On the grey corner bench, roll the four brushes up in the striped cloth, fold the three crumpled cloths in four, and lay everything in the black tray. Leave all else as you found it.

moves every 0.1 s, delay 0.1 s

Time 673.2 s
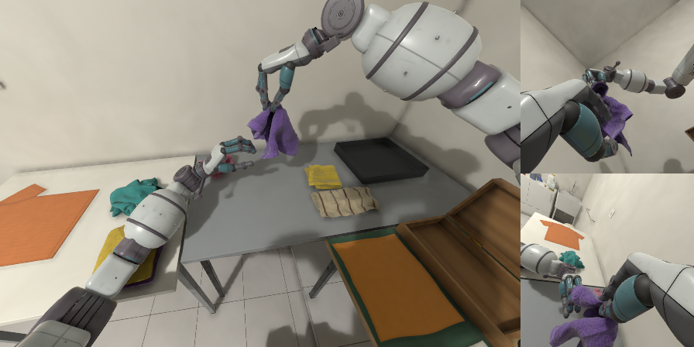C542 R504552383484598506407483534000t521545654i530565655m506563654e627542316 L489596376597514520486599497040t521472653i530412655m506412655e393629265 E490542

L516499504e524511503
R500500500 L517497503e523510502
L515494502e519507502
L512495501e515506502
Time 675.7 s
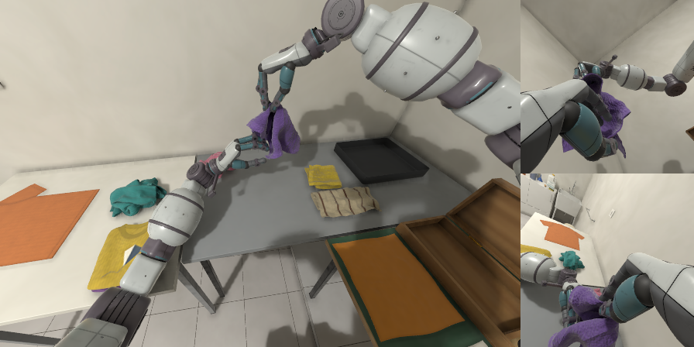C542 R504551383484598506407483534000t521545654i530565655m506563654e627542316 L500595378597514520486599497034t521469653i530415655m506415655e411637267 E490542

L508500503t500496500i500506500m500505500e505499503
L508499502t500496500i500506500m500505500e505499503
L507499502t500496500i500506500m500505500e504500502
L506499501t500496500i500506500m500505500e503500502
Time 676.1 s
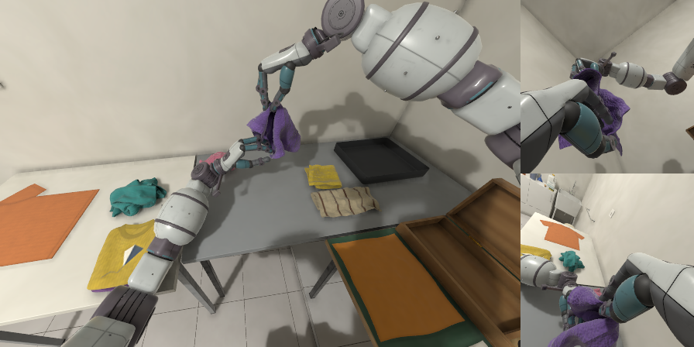C542 R504551383484598506407483534000t521545654i530565655m506563654e627542316 L504595379597514520486599497021t521464653i530423655m506422655e415637269 E490542

Lt500496500i500506500m500505500e501500501
L501499500t500496500i500506500m500505500
Lt500496500i500506500m500505500
Lt500495500i500507500m500505500
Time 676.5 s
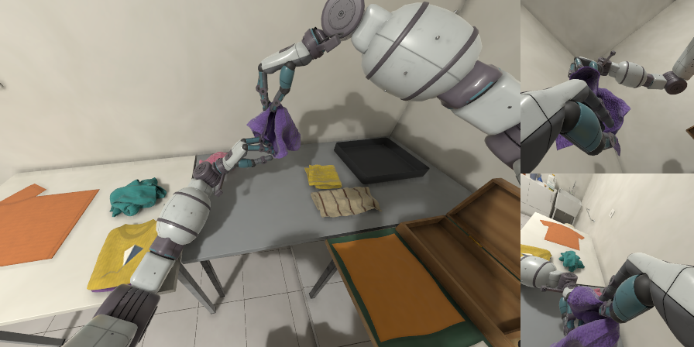C542 R504551383484598506407483534000t521545654i530565655m506563654e627542316 L505595380597514520486599497009t522459653i530431655m506428655e415637269 E490542

Lt500495500i500507499m500506500
Lt500495500i500506499m500506500
Lt500495500m500506500
Lt500494500m500505500
